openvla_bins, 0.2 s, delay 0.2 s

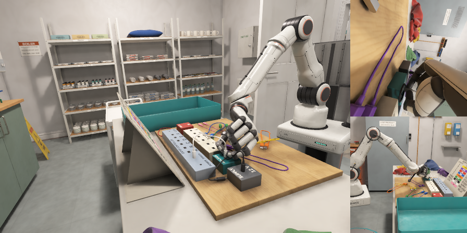R 164 129 639, -72 65 -24, 44 15 -89, 0, tips 21 55 153, 27 79 156, 9 64 89, -15 60 80, -31 59 73. Base. Camera 388, -6 -96 -29

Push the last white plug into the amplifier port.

127 120 125 128 128 128 1 128 128 128 128 128 128 128 128 128 128 128 128 128 128 128 128 128 128
